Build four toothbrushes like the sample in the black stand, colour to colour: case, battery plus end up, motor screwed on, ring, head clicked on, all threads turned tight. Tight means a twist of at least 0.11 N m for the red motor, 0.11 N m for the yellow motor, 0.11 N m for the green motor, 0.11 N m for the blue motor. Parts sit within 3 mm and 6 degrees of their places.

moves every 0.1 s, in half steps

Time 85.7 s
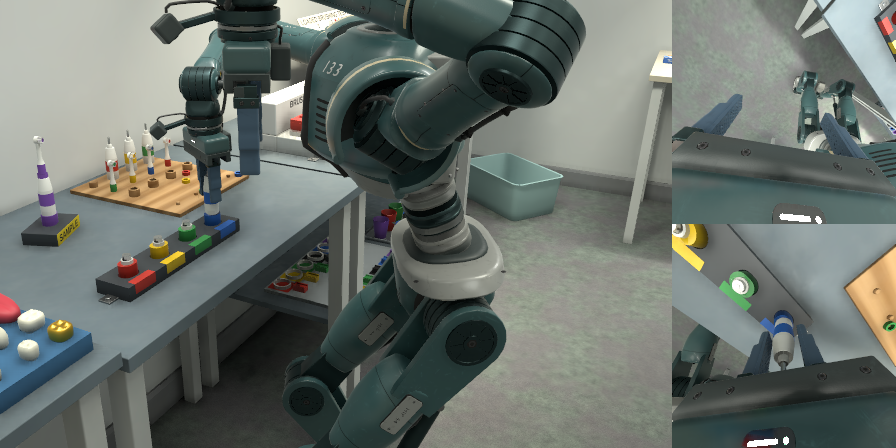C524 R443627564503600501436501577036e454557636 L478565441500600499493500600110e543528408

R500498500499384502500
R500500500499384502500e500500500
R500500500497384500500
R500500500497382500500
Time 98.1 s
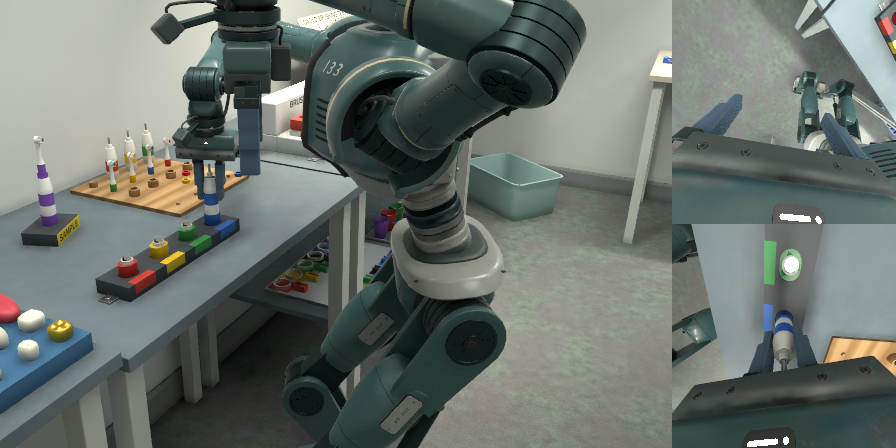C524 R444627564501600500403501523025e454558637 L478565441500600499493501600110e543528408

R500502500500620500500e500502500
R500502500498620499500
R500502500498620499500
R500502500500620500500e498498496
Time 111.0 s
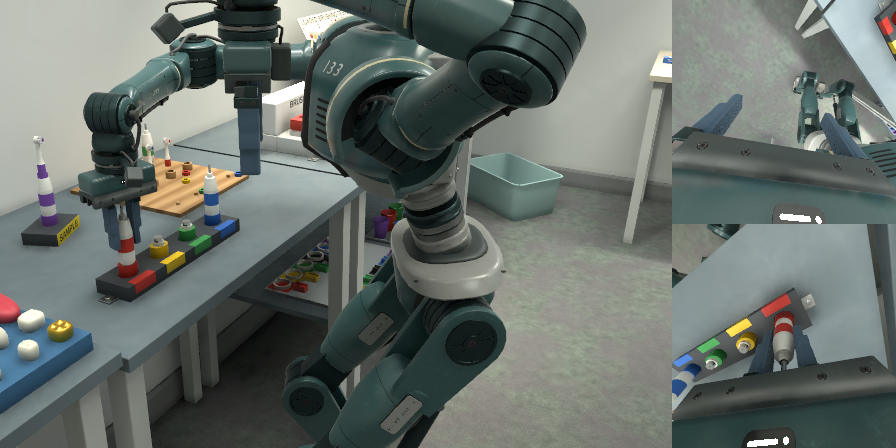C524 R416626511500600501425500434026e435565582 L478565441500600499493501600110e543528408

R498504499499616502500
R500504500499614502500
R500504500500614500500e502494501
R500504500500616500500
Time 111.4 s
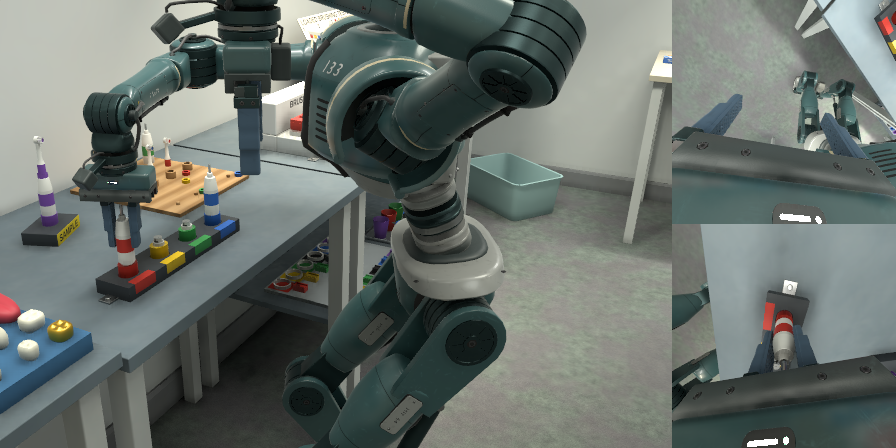C524 R416626510500600500401500513026e435565582 L478565441500600499493501600110e543528408

R500504500500616500500
R499504502500614500500
R499504502500614500500
R500504500500616500500
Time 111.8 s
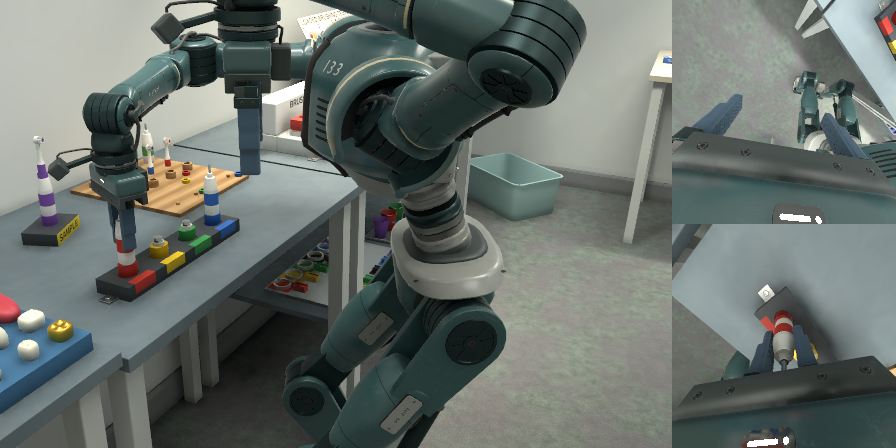C524 R416626510500600500445500583026e435564582 L478565441500600499493501600110e543528408

R500504500500614500500
R500504500500614500500
R499504502500616500500
R499504502500616500500
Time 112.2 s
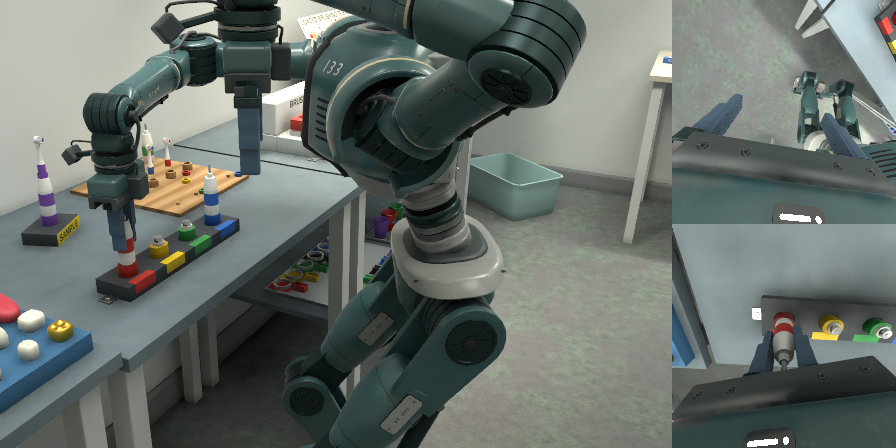C524 R416626511500600500526500596026e435564582 L478565441500600499493500600110e543528408

R499504502500614500500
R500504500500614500500
R500504500500612500500
R500502500500604500500
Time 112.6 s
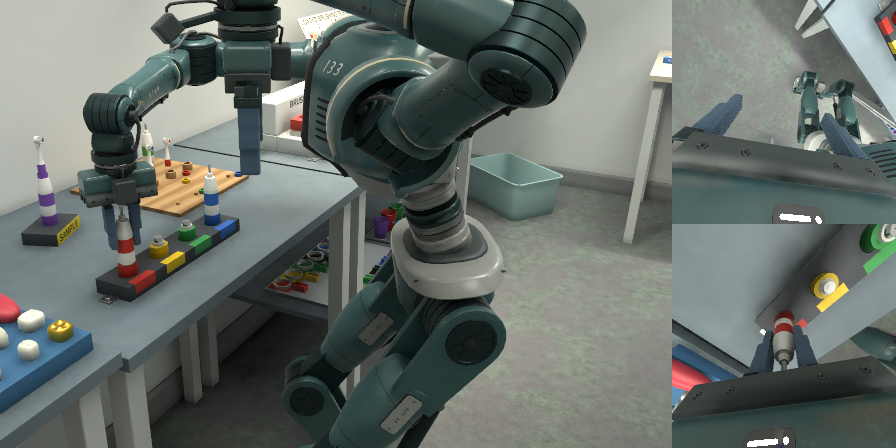C524 R416627511500600500590500545026e435564582 L478565441500600499493500600110e543528408

R500502500500588500500e500494497
R500502500500552500500
hold
hold
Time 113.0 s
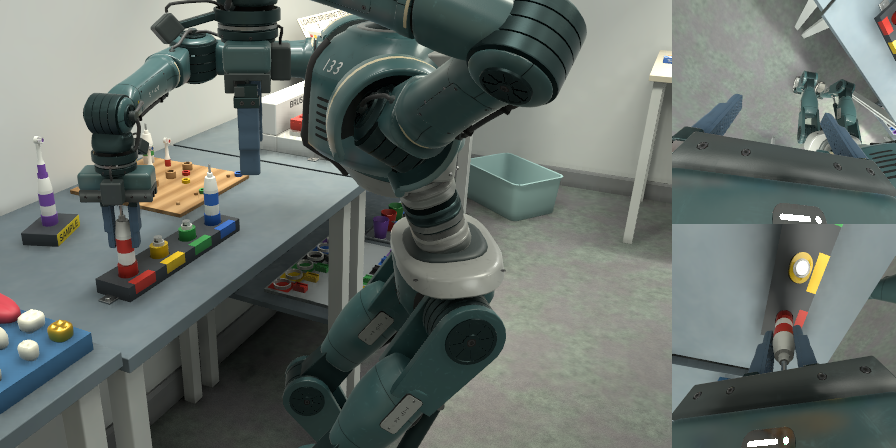C524 R416627511500600500600500505026e435563582 L478565441500600499493501600110e543527408

hold
R500504500500464500510
R500504500500424500500
R499502502500400500500
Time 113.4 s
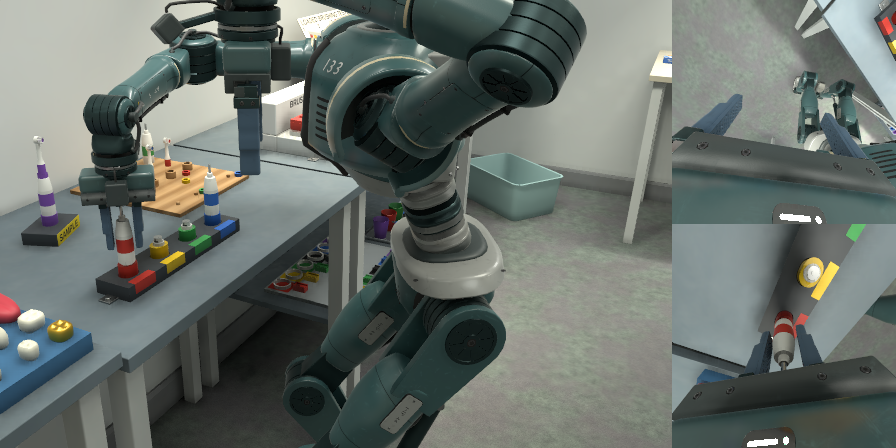C524 R417627511500600500595500531036e435563582 L478565441500600499493500600110e543527408

R499498502500388500500
R500498500500384500500
R500498497500382500500
R500498497500382500500
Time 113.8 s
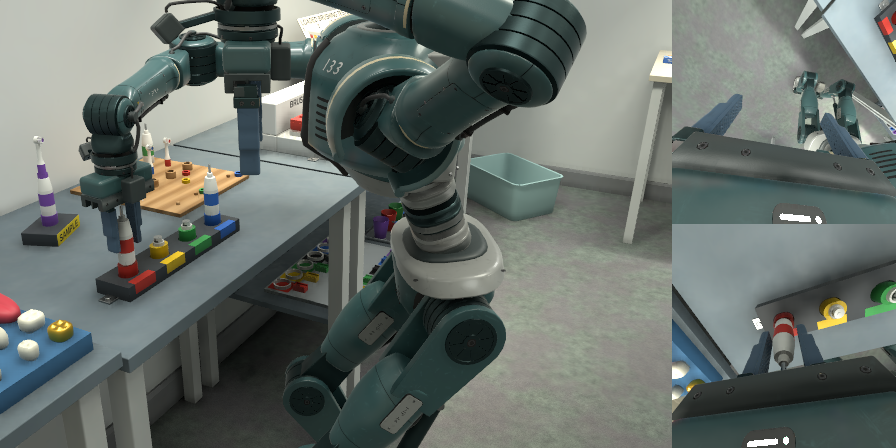C524 R416627511500600501540499591036e435564582 L478565441500600499493500600110e543527408

R500500500500382500500
R499500502500382500500
R500500500500382500500
R500500500500382500500
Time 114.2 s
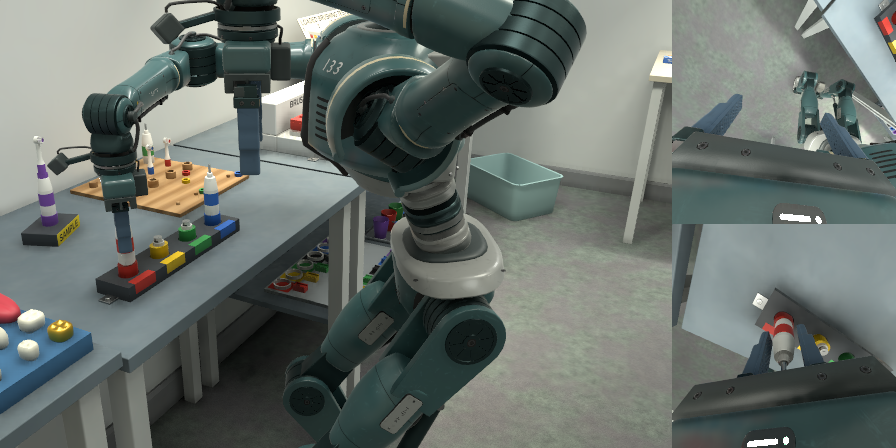C524 R416627511500600501456499590036e435565582 L478565441500600499493501600110e543527408

R500500500500380500500
R500498500500382500500
R500498500500382500500
R500500500500382500500
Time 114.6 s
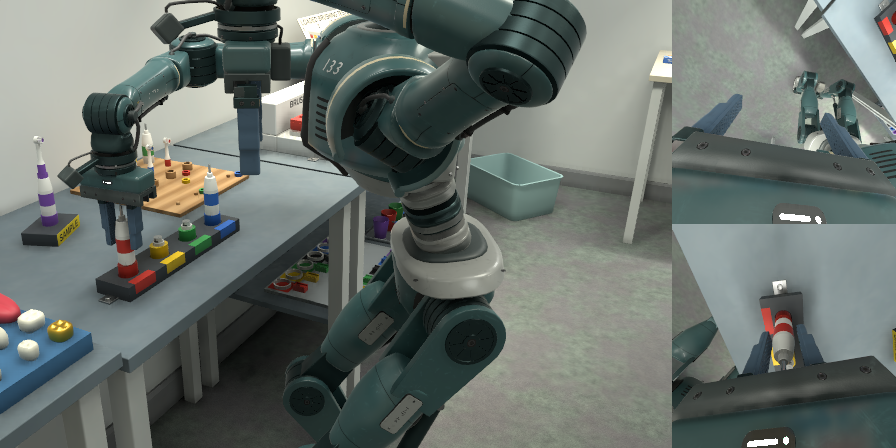C524 R416626510500600501403500523036e435565582 L478565441500600499493501600110e543527408

R500500500500382500500
R500500500500382500500
R500500500500382500500
R500500500500382500500
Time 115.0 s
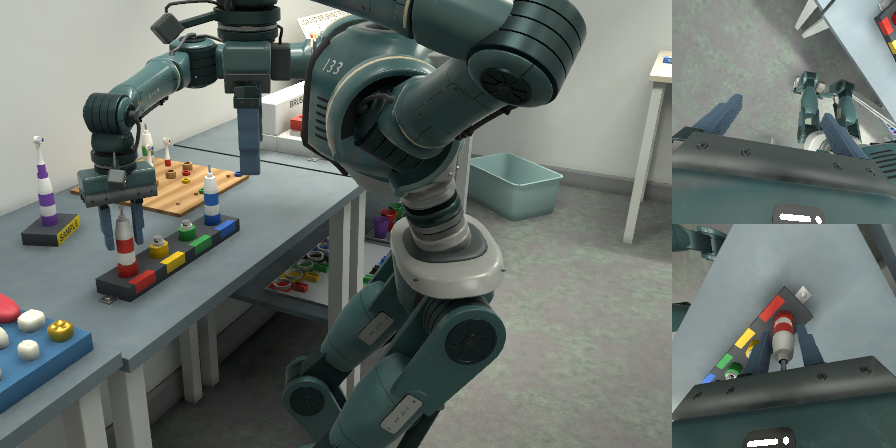C524 R416626511500600501420500440036e435565582 L478565441500600499493500600110e543527408

R500500500500380500500
R501500498500382500500
R501500498500384500500
R500500500500394500500
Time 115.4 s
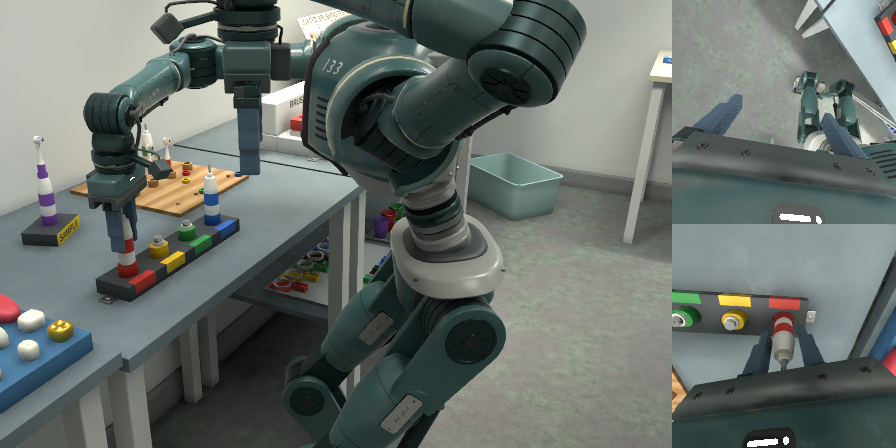C524 R416626510500600500484500401036e435565583 L478565441500600499493500600110e543527408

R500500500500416500486
R500500500500482500500
R500500500501552498500
R500500500501596498500
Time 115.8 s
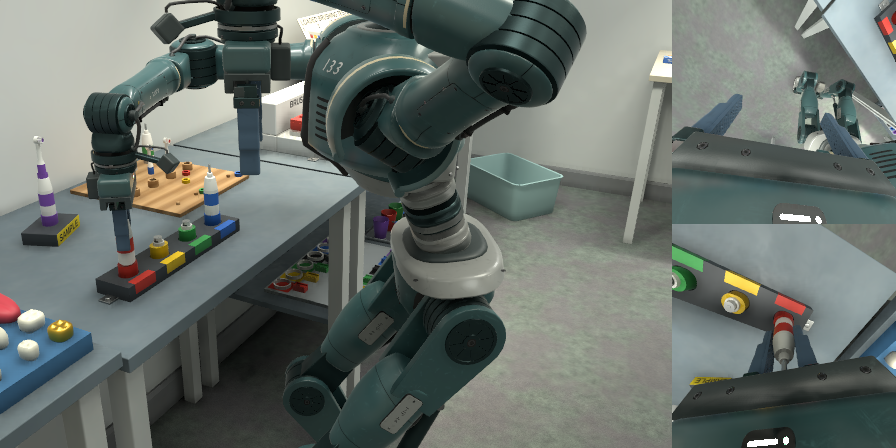C524 R416626510500600500511500401026e435566582 L478565441500600499493501600110e543527408

R500500500500612500500
R500502500500618500500
R500502500500618500500
R500502500500618500500
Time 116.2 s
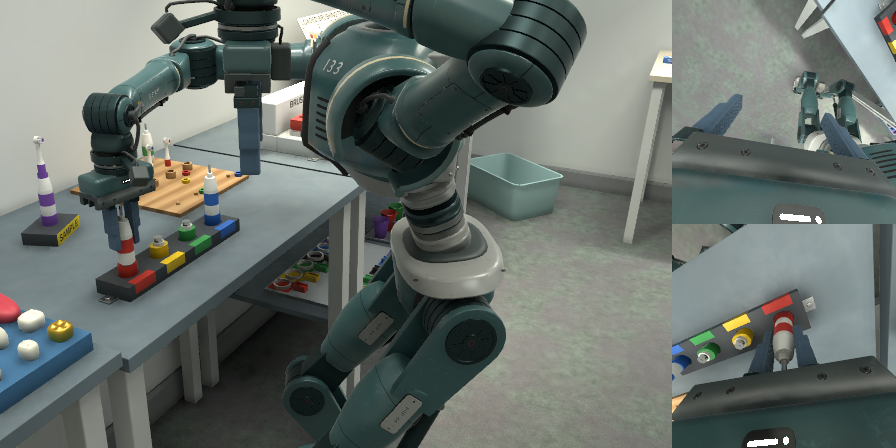C524 R416626511500600501432501426026e435566582 L478565441500600499493501600110e543527408

R500502500499618502500
R501502498499620502500
R500502500498620499500e499494502
R498502499498618499500
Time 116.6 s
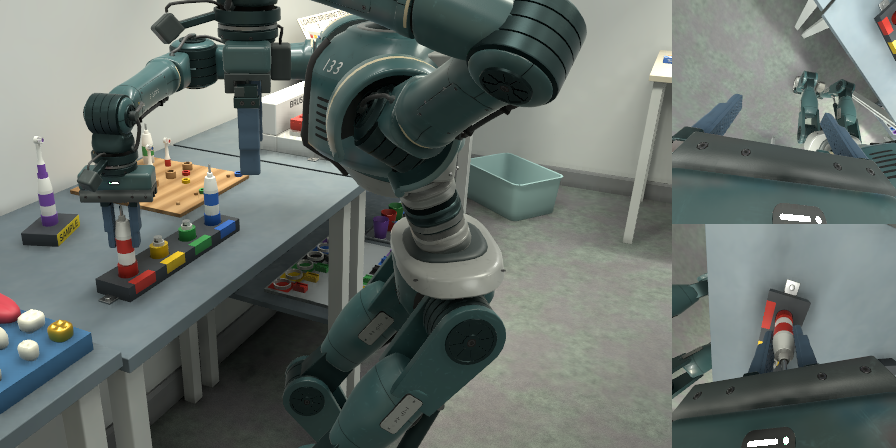C524 R416626511500600501400500505026e435565582 L478565441500600499493501600110e543527408

R498502499499618502500
R500502497499618502500
R498502499499618502500
R498502499499618502500
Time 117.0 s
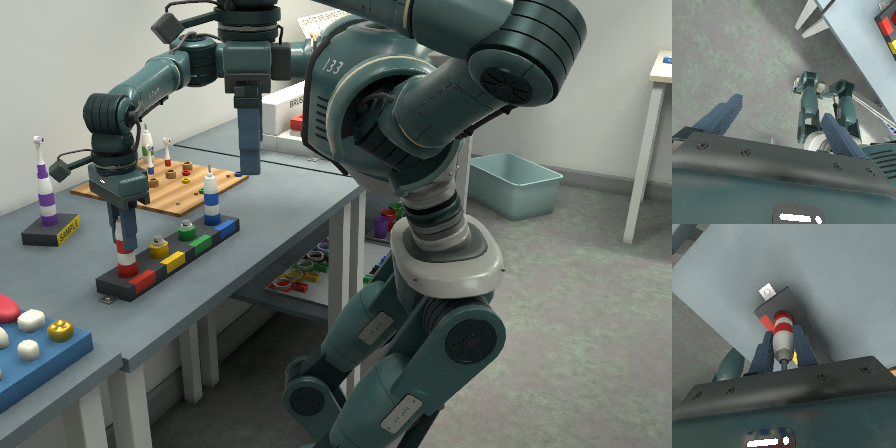C524 R417627511500600501440499580026e435565582 L478565441500600499493501600110e543527408

R498502499499620502500
R498502499499620502500
R498502499499618502500
R498502499499618502500
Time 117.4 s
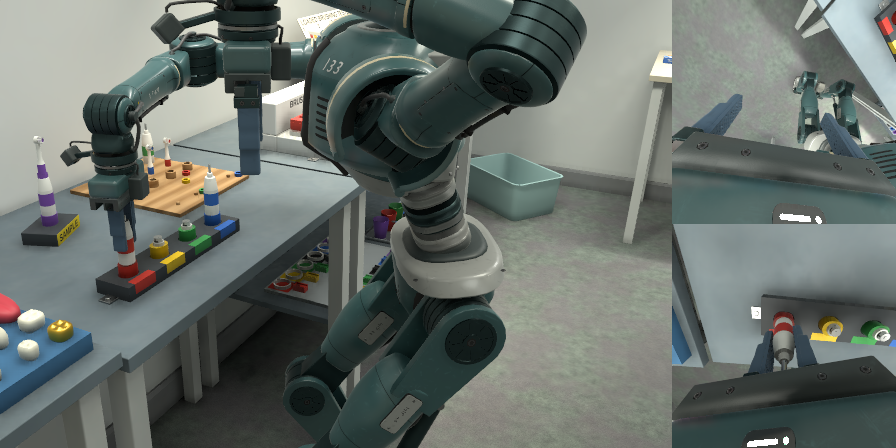C524 R417627511500600501523499597026e435565582 L478565441500600499493500600110e543527408

R498502499499618502500e500492500 Le500502500
R498502499499618502500
R498502499500616500500
R498502499500606500500
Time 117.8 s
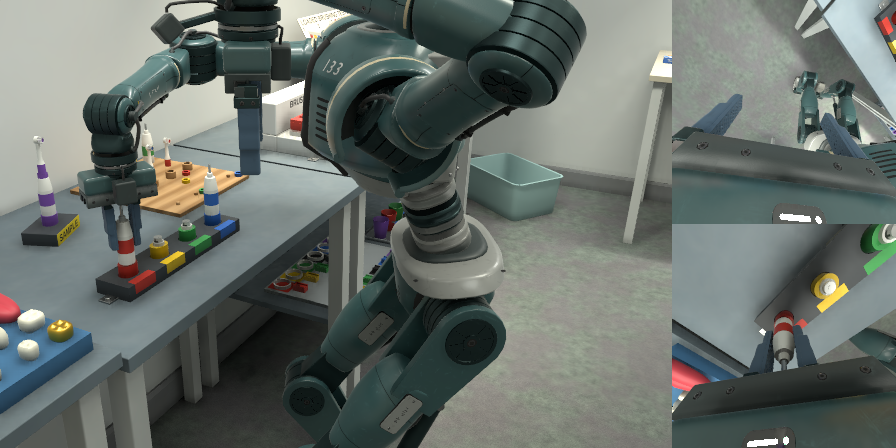C524 R416627510500600501589499545026e435563582 L478565441500600500493500600110e543528408

R500502500499590502500
R500502500499554502500
R500502500500520500500
hold
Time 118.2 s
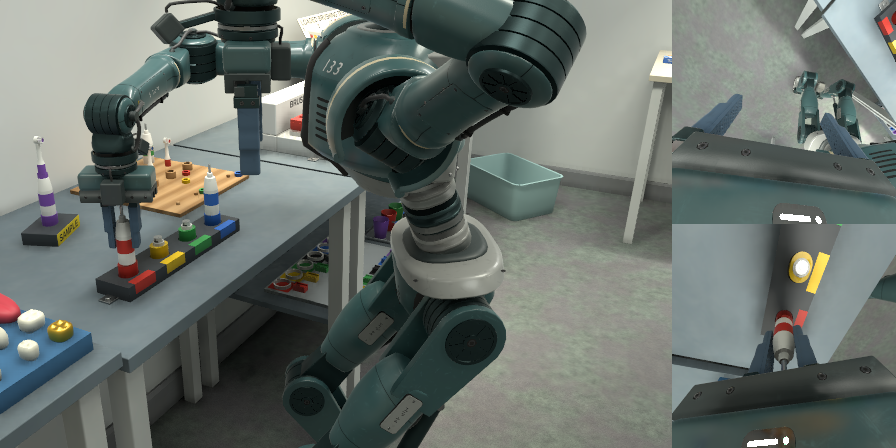C524 R416627510500600500600500504026e435563582 L478565441500600499493500600110e543528408

hold
R500502500500462500510
R500502500500424500500
R498500499500398500500
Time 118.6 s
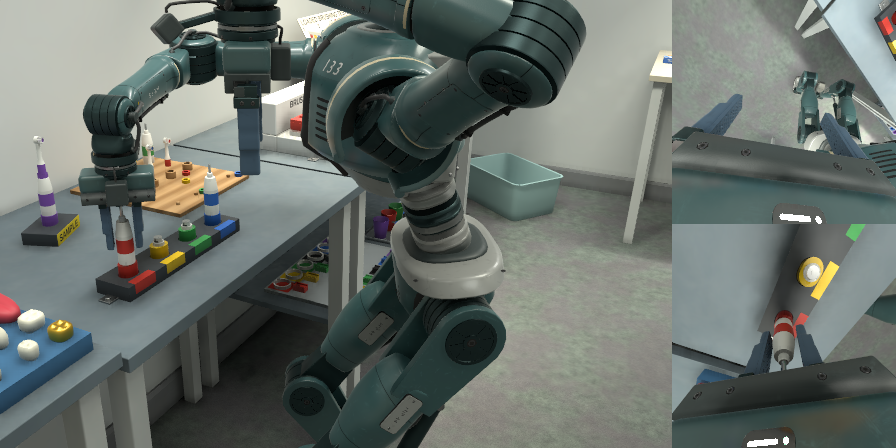C524 R417627510500600500595500530036e435564582 L478565441500600499493500600110e543528408

R498498499500386500500
R500500500500380500500
R500500500500380500500
R499500502499380502500
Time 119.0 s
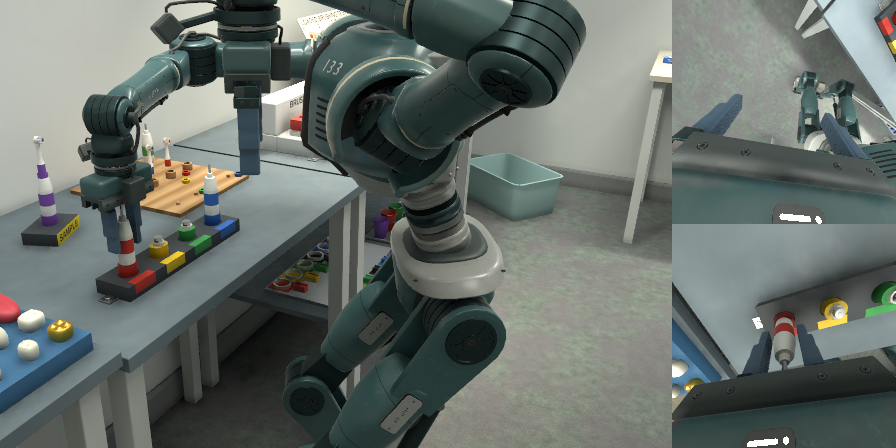C524 R416627510500600501539499592036e435564582 L478565441500600499493501600110e543528408

R500498500499380502500
R500500500500380500500
R500500500502378501500
R500500500502378501500
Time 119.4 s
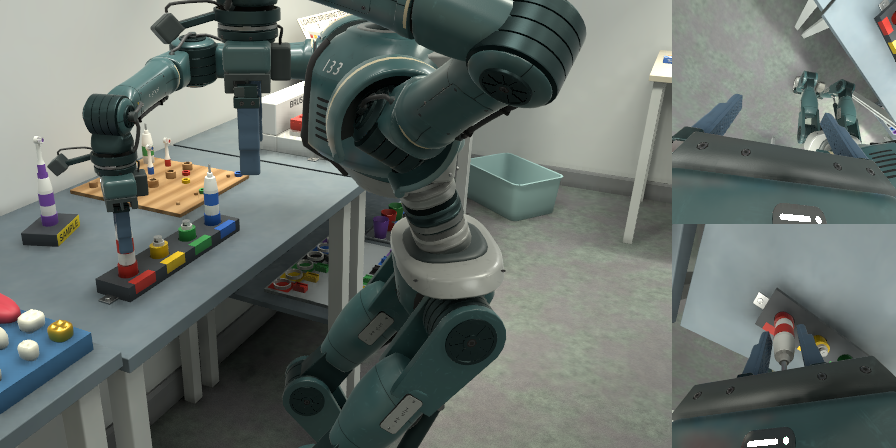C524 R416627510500600500452500588036e435565582 L478565441500600499493500600110e543528408

R500500500500380500500
R500500500500380500500
R500500500500380500500
R500498500500380500500
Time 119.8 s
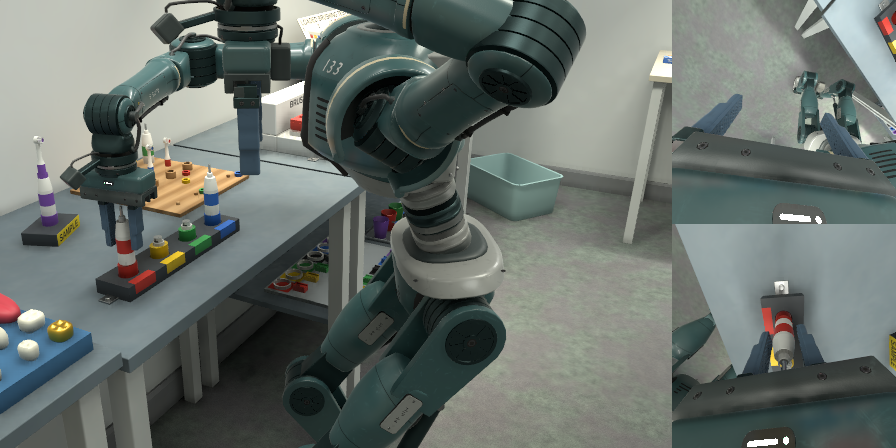C524 R416627510500600500402500518036e435565582 L478565441500600499493501600110e543528408

R500500500500380500500
R500500500500380500500
R500500500500380500500
R500500500500378500500
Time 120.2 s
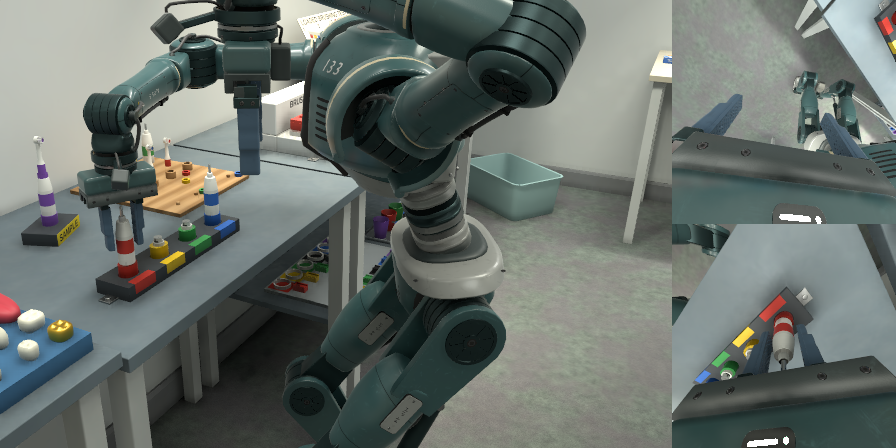C524 R416627510500600500424500435036e435565583 L478565441500600499493500600110e543528408

R500500500500380500500
R500500500502392501500
R500500500502416501486
R500500500500482500500
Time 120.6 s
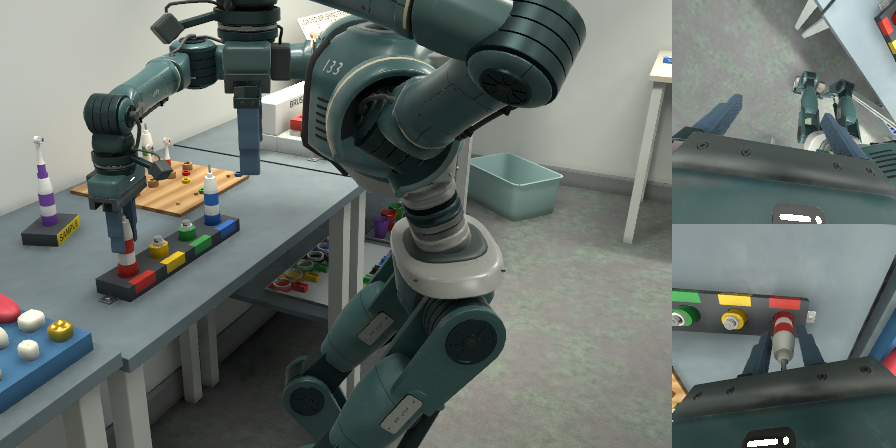C524 R416627510499600500491500400035e435566582 L478565441500600499493500600110e543528408

R500500500500552500500
R500500500500596500500
R500502500500614500500
R500502500498620499500
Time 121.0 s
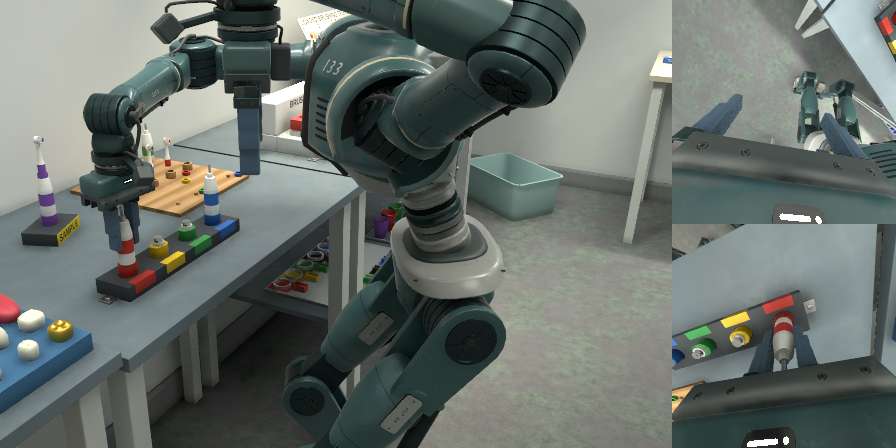C524 R416627511499600501438500422026e435566582 L478565441500600499493500600110e543528408

R500502500498622499500
R501502498500622500500
R501502498500620500500
R500502500497620500500e500494500 Le500502500
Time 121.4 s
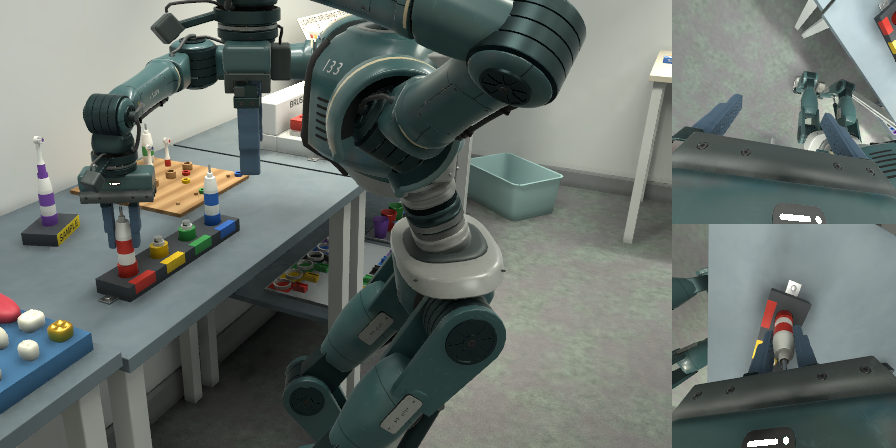C524 R416627511500600501400500500026e435566582 L478565441500600499493501600110e543528408

R500502500497620500500
R498502499500620500500
R498502499500620500500
R498502499499622502500
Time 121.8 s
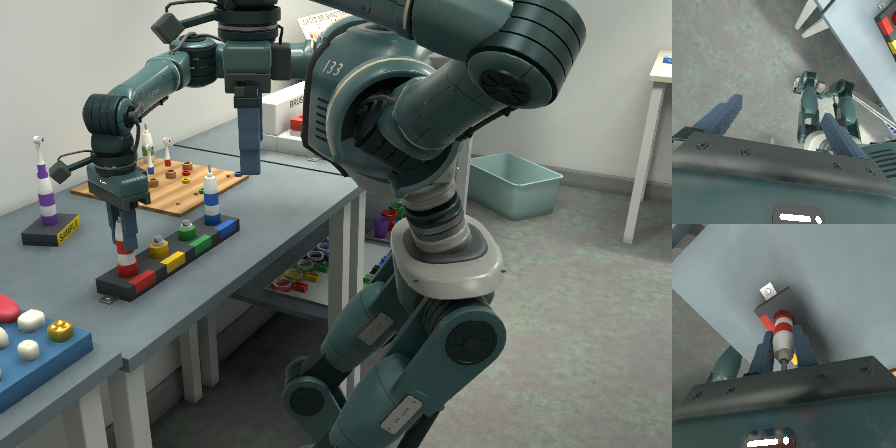C524 R416627511500600501437499577026e435565582 L478565441500600499493500600110e543528408

R498502499499622502500
R498502499499622502500
R498502499499620502500
R498502499499620502500
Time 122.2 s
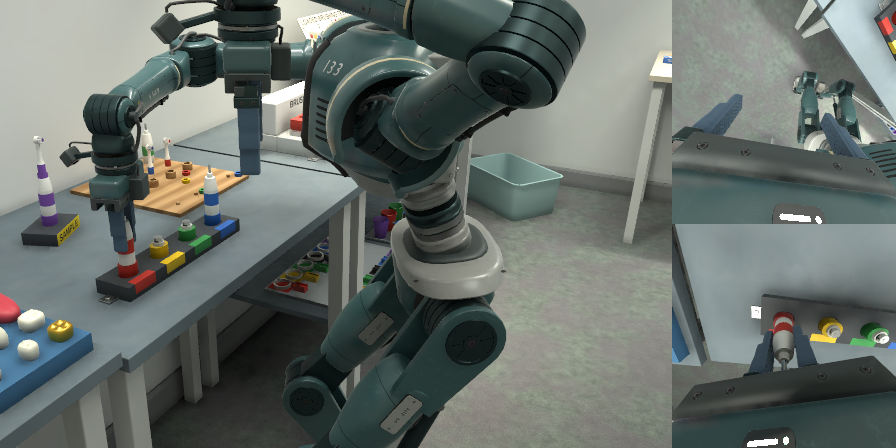C524 R417627511500600501521499598026e435564582 L478565441500600499493501600110e543528408

R498502499499620502500
R498502499500620500500
R498502499500618500500
R500502500499608502500
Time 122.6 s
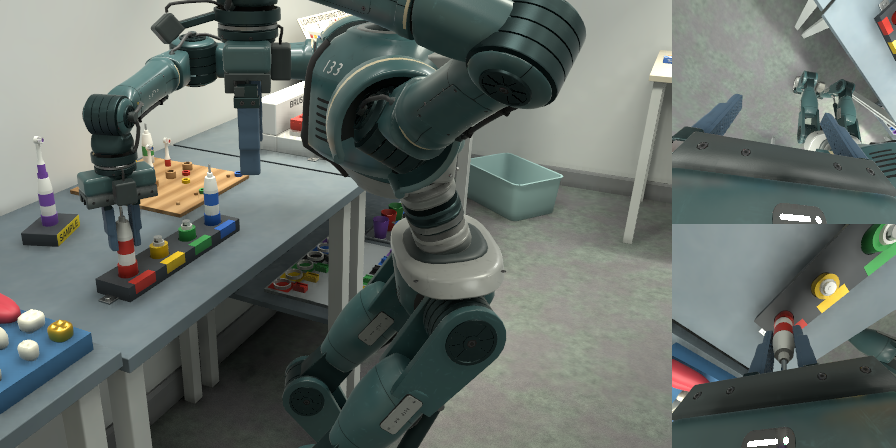C524 R416627510500600501589499546026e435564582 L478565441500600499493501600110e543528408

R500502500499592502500e500492503
R498502499500556500500
hold
hold
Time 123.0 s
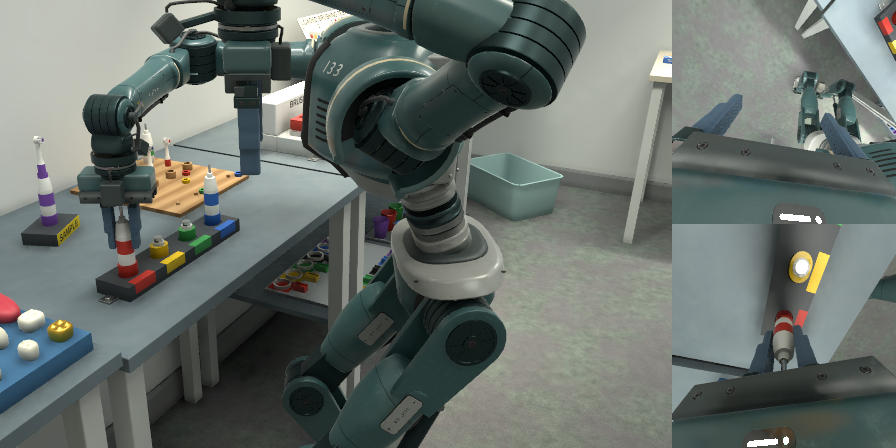C524 R416627510500600501600500504026e435563582 L478565441500600499493500600110e543528408

hold
R499502502499464502510
R499502502500424500500
R500500500500398500500
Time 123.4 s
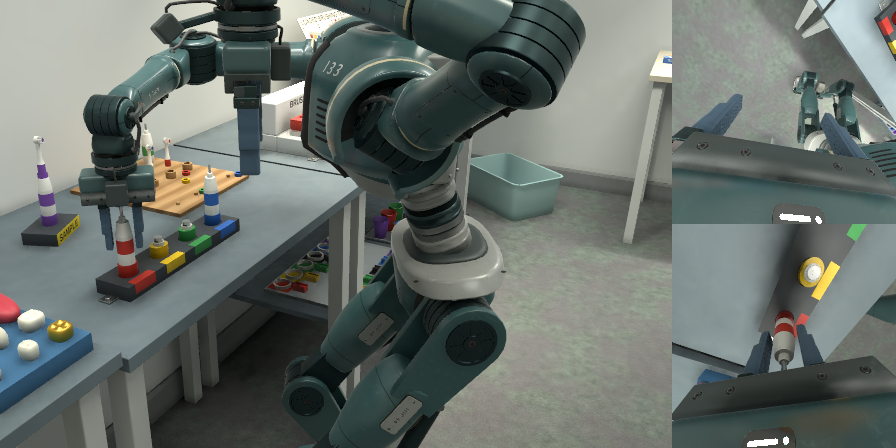C524 R416627511500600501595500530036e435564582 L478565441500600499493501600110e543528408

R501500498500386500500
R500500500500382500500
R500500500500380500500
R500498500500380500500
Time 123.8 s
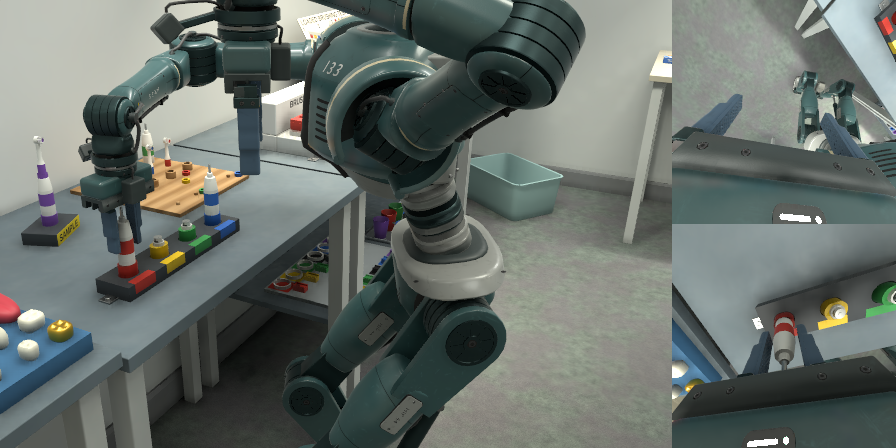C524 R416627510500600500539500592036e435564582 L478565441500600499493501600110e543528408

R500498500500380500500
R499500502500380500500
R499500502500380500500
R500500500500380500500
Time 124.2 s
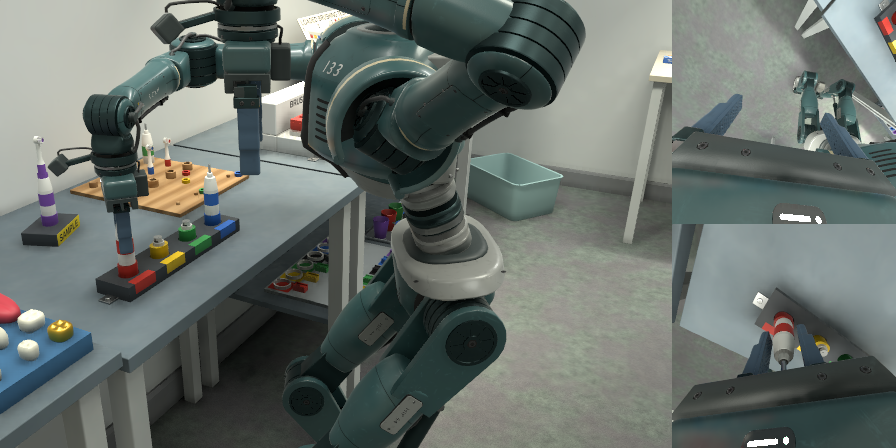C524 R416627511500600500453500588036e435565582 L478565441500600499493501600110e543528408

R501500498500380500500
R500500500500380500500
R500500500500380500500
R500500500500380500500
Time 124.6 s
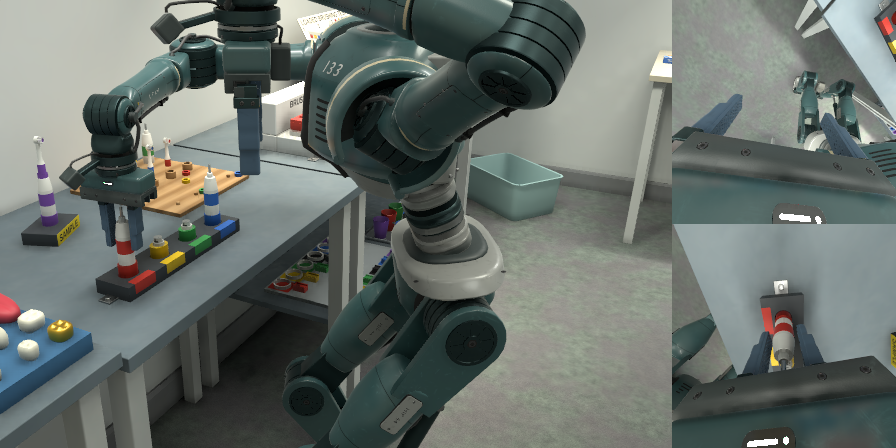C524 R416627511500600501402500519036e435565582 L478565441500600499493501600110e543528408

R500500500500380500500
R500500500500380500500
R500500500500380500500
R500500500500380500500
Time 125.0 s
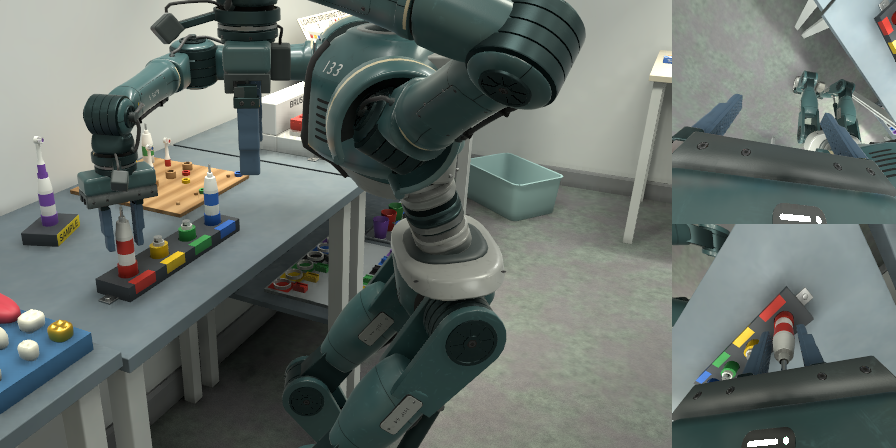C524 R416627510500600500423500436036e435566582 L478565441500600499493500600110e543528408

R500500500500382500500
R500500500500392500500
R500500500500416500484
R500500500500484500500
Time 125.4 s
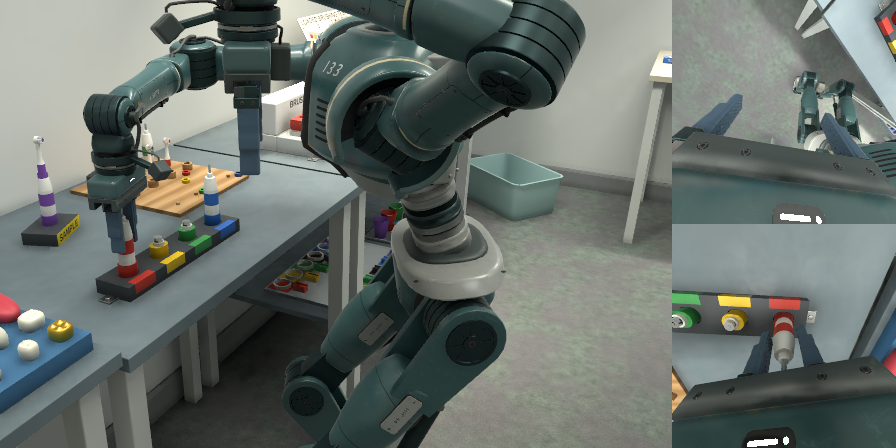C524 R416627510500600500489500401030e435566583 L478565441500600499493500600110e543528408

R500500500500552500500
R500500500500596500500
R500500500500614500500
R500500500500620500500
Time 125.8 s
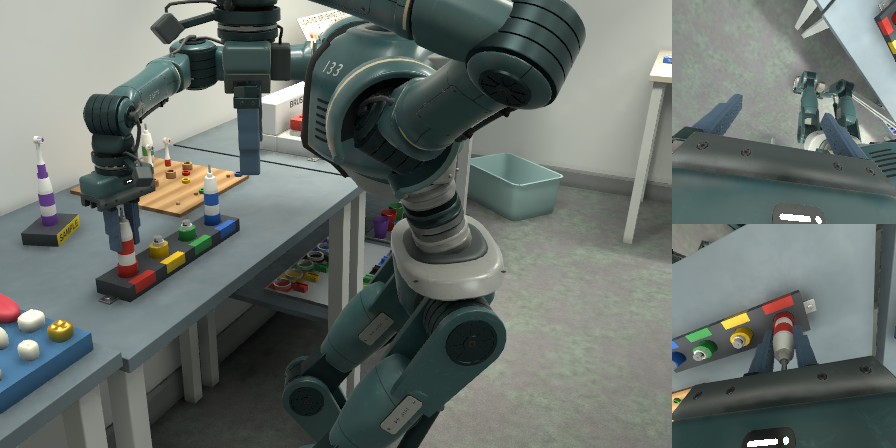C524 R416627511500600500436500423025e435566583 L478565441500600499493500600110e543528408

R500502500500620500500
R500502500500620500500e500494500
R500502500500620500500
R500502500500620500500
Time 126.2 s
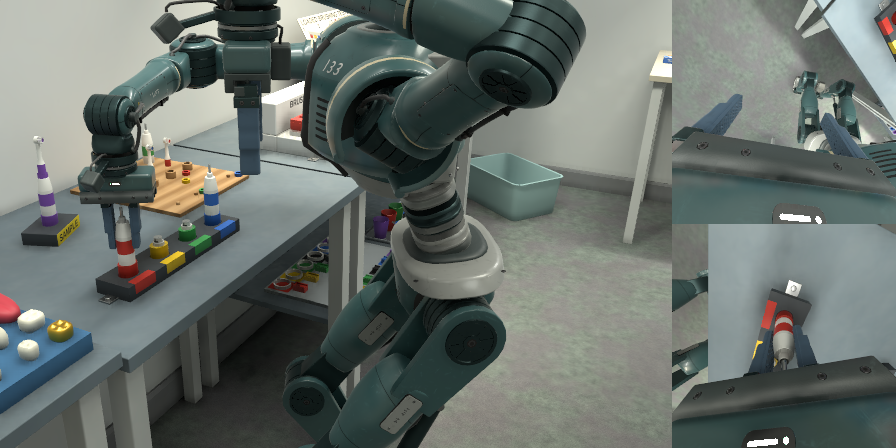C524 R416627511500600501400500501025e435565582 L478565441500600499493501600110e543528408

R498502499500620500500
R498502499500620500500
R500502500499622502500
R500502500499622502500
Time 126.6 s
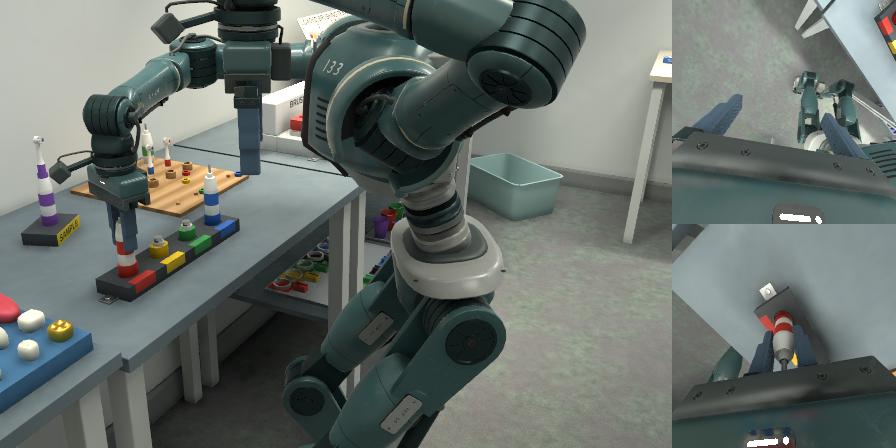C524 R416627511500600501438499578025e435565582 L478565441500600499493500600110e543528408

R498502499500620500500
R498502499500620500500
R498502499499620502500
R498502499499620502500e500494503
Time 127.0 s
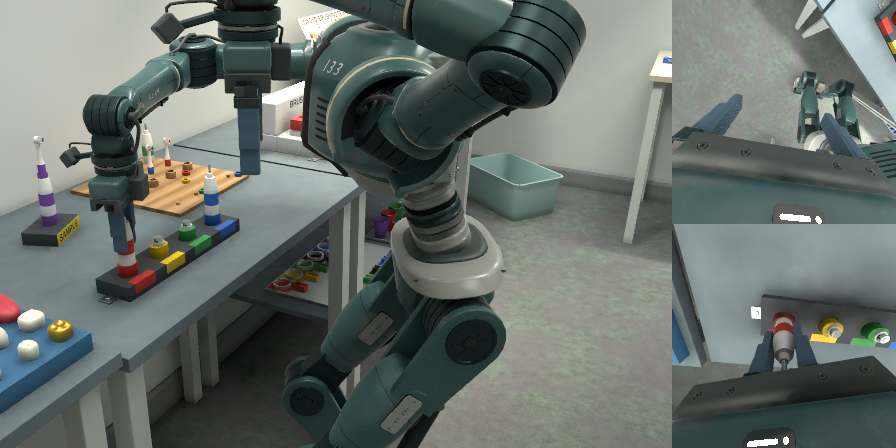C524 R416627511500600501521499598025e435565582 L478565441500600499493501600110e543528408

R498502499499620502500
R498502499499620502500
R498502499499620502500
R500500500500612500500
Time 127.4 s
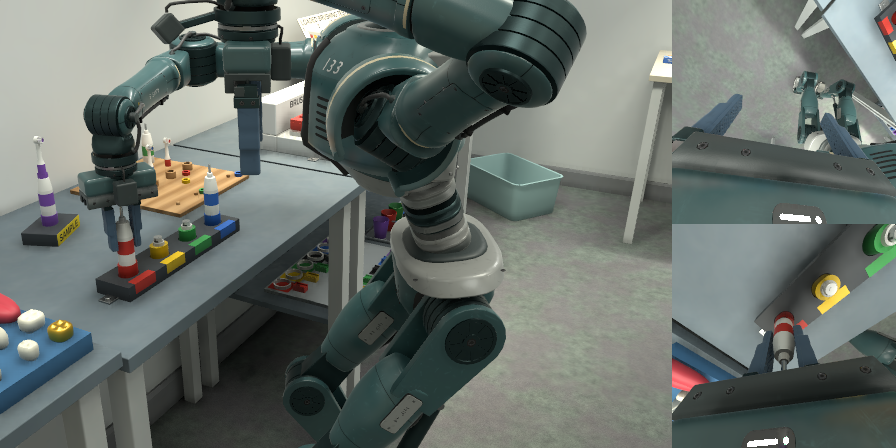C524 R416627511500600500583500556027e435564582 L478565441500600499493501600110e543528408

R498500499500594500500
R498500499500556500500
R498500499499524502500
hold
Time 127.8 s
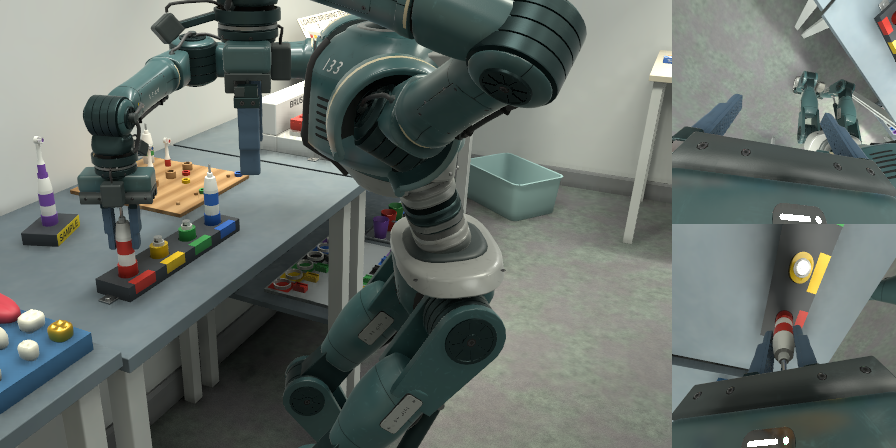C524 R416627510500600501600500505026e435564582 L478565441500600499493500600110e543528408

hold
R500500500500502500510
hold
hold
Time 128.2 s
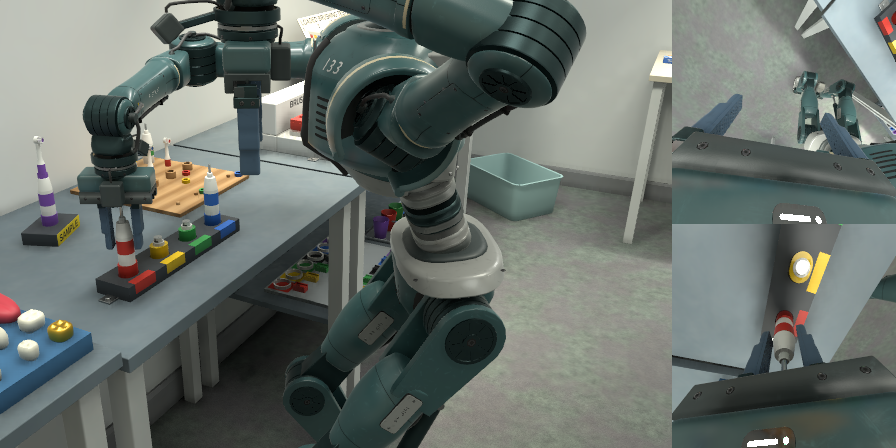C524 R416627510500600501600500504035e435564582 L478565441500600499493500600110e543528408

R500500500
R500496500
R500476500
R500452500
